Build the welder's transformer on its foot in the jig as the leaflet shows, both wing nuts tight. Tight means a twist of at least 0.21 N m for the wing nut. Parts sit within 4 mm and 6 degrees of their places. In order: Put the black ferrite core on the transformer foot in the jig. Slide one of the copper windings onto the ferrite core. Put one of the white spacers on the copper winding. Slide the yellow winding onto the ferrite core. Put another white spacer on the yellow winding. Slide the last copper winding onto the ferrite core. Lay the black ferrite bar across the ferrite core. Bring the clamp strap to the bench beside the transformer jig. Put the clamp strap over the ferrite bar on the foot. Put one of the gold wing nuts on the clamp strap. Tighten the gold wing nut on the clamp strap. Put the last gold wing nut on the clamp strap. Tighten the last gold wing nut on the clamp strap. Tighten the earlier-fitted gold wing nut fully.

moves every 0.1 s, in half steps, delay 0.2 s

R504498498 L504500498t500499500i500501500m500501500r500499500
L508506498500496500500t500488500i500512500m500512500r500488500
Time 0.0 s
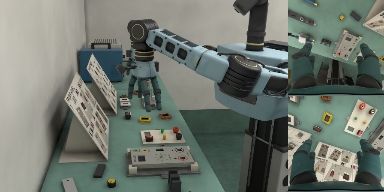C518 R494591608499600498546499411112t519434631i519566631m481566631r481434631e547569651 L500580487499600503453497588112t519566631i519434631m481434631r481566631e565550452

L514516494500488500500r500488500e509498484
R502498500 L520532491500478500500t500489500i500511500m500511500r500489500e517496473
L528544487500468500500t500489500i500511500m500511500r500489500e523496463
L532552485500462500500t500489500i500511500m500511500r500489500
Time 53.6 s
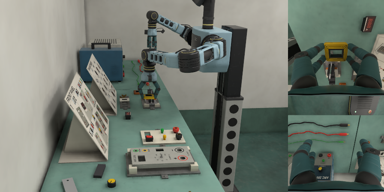C518 R515591812499600499512499401112t519434631i519566631m481566631r481434631e580568833 L507628661497600500400497493053t519535631i519466631m481466631r481535631e548569596

L515474583502496500500
L511482584
L507490584
L503494586
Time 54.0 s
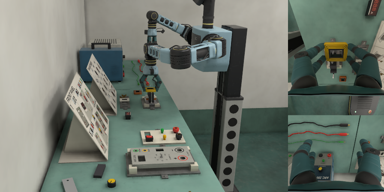C518 R515591812499600499512499401112t519434631i519566631m481566631r481434631e580567833 L509624673497600500400497491053t519535631i519466631m481466631r481535631e539568605

L503498586
L503504582
L504524562
L505540542
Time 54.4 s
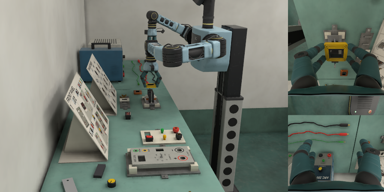C518 R515591812499600499512499401112t519434631i519566631m481566631r481434631e580567833 L509623690497600500400497491053t519535631i519466631m481466631r481535631e531569617

L503546520
L504540506
L504526500
hold
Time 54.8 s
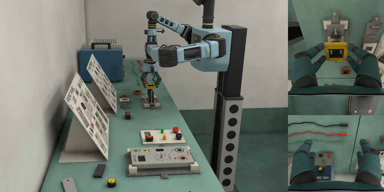C518 R515591812499600498512499401112t519434631i519566631m481566631r481434631e580567833 L509630696497600500400497491053t519535631i519466631m481466631r481535631e529572622

hold
hold
hold
hold
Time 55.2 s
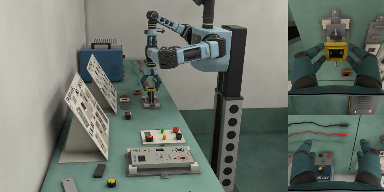C518 R515591812499600498512499401112t519434631i519566631m481566631r481434631e580567833 L509632696497600501400497491053t519535631i519466631m481466631r481535631e530573622

hold
L502500496
hold
L502504496
L502506496
L502510496
L502512498
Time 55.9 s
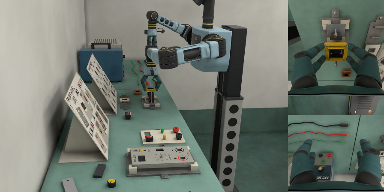C518 R515591812499600498512499401112t519434631i519566631m481566631r481434631e580567833 L509633696497600501400497491053t519535631i519466631m481466631r481535631e530573621

L502512498
L502512498e498498504
L502510498
L502510498
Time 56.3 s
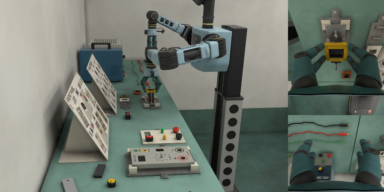C518 R515591812499600498512499401112t519434631i519566631m481566631r481434631e580567833 L509635695497600501400497491053t519535631i519466631m481466631r481535631e530574622

L502510498
L502512498
L502512498
L502512498
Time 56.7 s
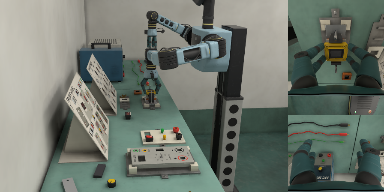C518 R515591812499600498512499401112t519434631i519566631m481566631r481434631e580567833 L509637695497600501400497491053t519535631i519466631m481466631r481535631e530574622

L502510498
L502510498
L502512498
L502512498
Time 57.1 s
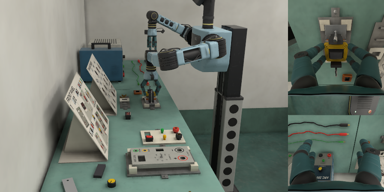C518 R515591812499600498512499401112t519434631i519566631m481566631r481434631e580567833 L509640695497600501400497491053t519535631i519466631m481466631r481535631e530575622

L502510498
L502506498
L502498498
hold
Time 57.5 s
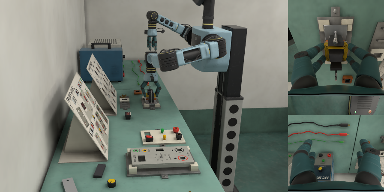C518 R515591812499600498512499401112t519434631i519566631m481566631r481434631e580567833 L509641695497600501400497491053t519535631i519466631m481466631r481535631e530576622

hold
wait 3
L502500498t500491499i500516497m500516497r500484497
Lt500496500i500507499m500507499r500493499
Lt500501500i500499500m500499500r500501500
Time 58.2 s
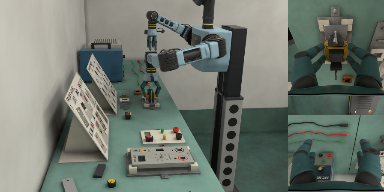C518 R515591812499600498512499401112t519434631i519566631m481566631r481434631e580567833 L509641695497600501400497491054t519535631i519465631m481465631r481536631e530576622

Lt500503500i500497500m500497500r500503500
Lt500504500i500496500m500496500r500504500
Lt500508500i500492500m500492500r500507500
Lt500506500i500494500
Lt500503500m500495500r500503500
Lm500498500r500501500
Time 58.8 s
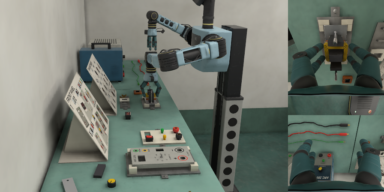C518 R515591812499600498512499401112t519434631i519566631m481566631r481434631e580567833 L509641695497600501400497491066t519542631i519460631m481460631r481541631e530576622

hold
hold
Re494508500 L502482498
L502462498
L502438498
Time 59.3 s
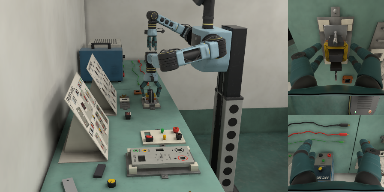C518 R515591812499600498512499401112t519434631i519566631m481566631r481434631e580568833 L509640695497600501400497491069t519543631i519457631m481457631r481543631e530576622

L500426500
L490430502
L476442503
L454464507498498500500
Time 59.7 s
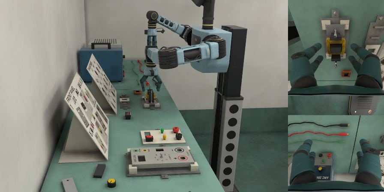C518 R515591812499600498512499401112t519434631i519566631m481566631r481434631e579569833 L508628696497600501400497491069t519543631i519457631m481457631r481543631e529572621

L436484510
L422500512500498500500
L418504513
L418506513
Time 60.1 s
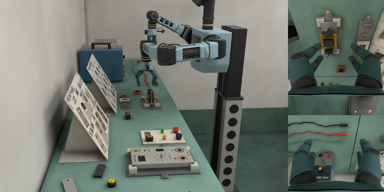C518 R515591812499600499512499401112t519434631i519566631m481566631r481434631e579568833 L499625697497600500401497490069t519543631i519457631m481457631r481543631e527569626

L418506513500498502500
L418510513
L420514513
L432528510
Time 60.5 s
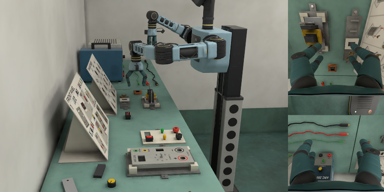C518 R515591812499600499512499401112t519434631i519566631m481566631r481434631e579569833 L484627700498600500401498489069t519543631i519457631m481457631r481543631e525570635

L444546506
L458564503
L470574501
L478564499
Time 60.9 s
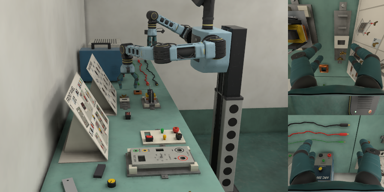C518 R515591812499600499512499401112t519434631i519566631m481566631r481434631e579569833 L473633702498600500401498489069t519543631i519457631m481457631r481543631e524572644

L486550500
hold
L498512498
hold
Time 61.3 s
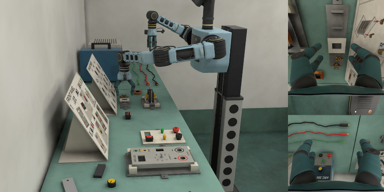C518 R515591812499600498512499401112t519434631i519566631m481566631r481434631e579569833 L470643702498600500401498489069t519543631i519457631m481457631r481543631e525577649

hold
hold
L504506498
L504514498
L504522498
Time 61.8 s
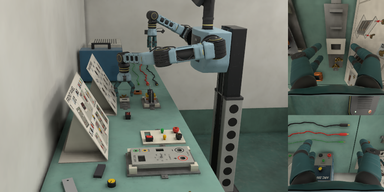C518 R515591812499600498512499401112t519434631i519566631m481566631r481434631e579569833 L470643702497600500401497489069t519543631i519457631m481457631r481543631e525577649

L504528498
L504530498502498502500
L504530496
L504524496
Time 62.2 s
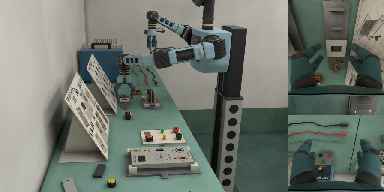C518 R515591812499600498512499401112t519434631i519566631m481566631r481434631e579569833 L470648702497600500401497489069t519543631i519457631m481457631r481543631e526579650

L504518498
L502510498
hold
L502500498
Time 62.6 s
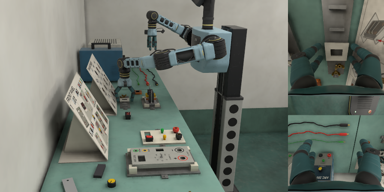C518 R515591812499600498512499401112t519434631i519566631m481566631r481434631e579569833 L470652702496600501401496488069t519543631i519457631m481457631r481543631e526581650

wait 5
L504498496
hold
hold
L502498498
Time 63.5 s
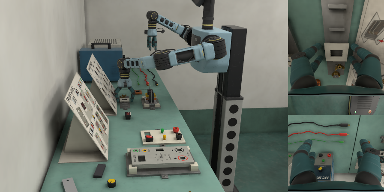C518 R515591812499600498512499401112t519434631i519566631m481566631r481434631e579569833 L470652702496600501401496488069t519543631i519457631m481457631r481543631e526581649

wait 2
Lt500494500i500505500m500505500r500495500
hold
Lt500495500i500505500m500505500r500495500
Lt500495500i500505500m500505500r500495500
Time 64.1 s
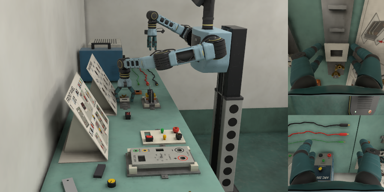C518 R515591812499600498512499401112t519434631i519566631m481566631r481434631e579569833 L470652701496600501401496488062t519539631i519460631m481460631r481540631e526581649

Lt500495500i500505500m500505500r500495500
Lt500495500i500505500m500505500r500495500
Lt500499500i500501500m500501500r500499500
Lt500497499i500506499m500506499r500495499
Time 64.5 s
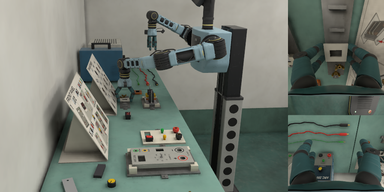C518 R515591812499600498512499401112t519434631i519566631m481566631r481434631e579569833 L470652701496600501401496488054t519535631i519464631m481464631r481535631e526581649

Lt500493499i500512498m500511498r500489498
Lt500492499i500513498m500513498r500488498
hold
Li500512499
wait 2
L502484498
L504466498
L508448498
L512440494
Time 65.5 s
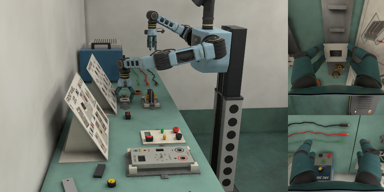C518 R515591812499600498512499401112t519434631i519566631m481566631r481434631e579569833 L470650702496600501401496488053t519534631i519465631m481465631r481535631e526580649

L524438491
L536440487500502500500
L546444485
L553448484500502498500
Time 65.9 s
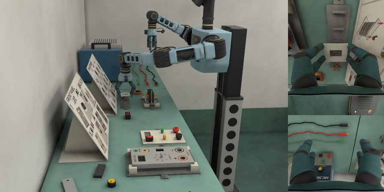C518 R515591812499600498512499401112t519434631i519566631m481566631r481434631e579569833 L473641701496600501401496488053t519534631i519465631m481465631r481535631e525575643

L554450486500502498500
L556452486
L558458486500504498500
L562464486
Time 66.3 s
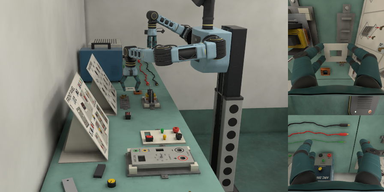C518 R515591812499600498512499401112t519434631i519566631m481566631r481434631e579569833 L482631699495600501401495489053t519534631i519465631m481465631r481535631e526571634

L566476488
L570486490
L572494490
L574498492
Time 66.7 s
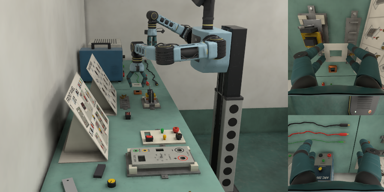C518 R515591812499600498512498401112t519434631i519566631m481566631r481434631e579569833 L491626697495600501401495491053t519534631i519465631m481465631r481535631e527570627

L574502492
L570508494
L554524496
L536538495
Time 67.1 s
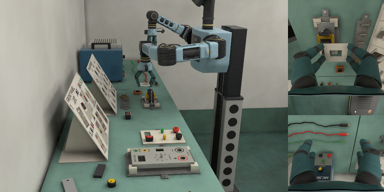C518 R515591812499600498512499401112t519434631i519566631m481566631r481434631e579569833 L505626696495600501401495491053t519534631i519465631m481465631r481535631e529570622

L520542497
L510536498
L506522498
L504510498
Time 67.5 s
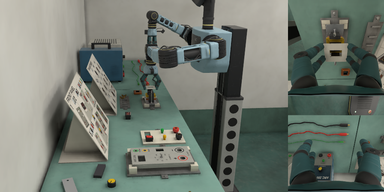C518 R515591812499600498512499401112t519434631i519566631m481566631r481434631e579568833 L509633695496600501400496491053t519534631i519465631m481465631r481535631e530573621

hold
L502500498
hold
hold
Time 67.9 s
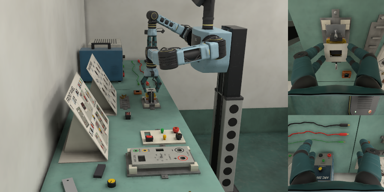C518 R515591812499600498512499401112t519434631i519566631m481566631r481434631e579569833 L509634695496600501400496491053t519534631i519465631m481465631r481535631e530574621

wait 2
L502500498
L500504498
L500508498
L502510498
L502512498
L502512498
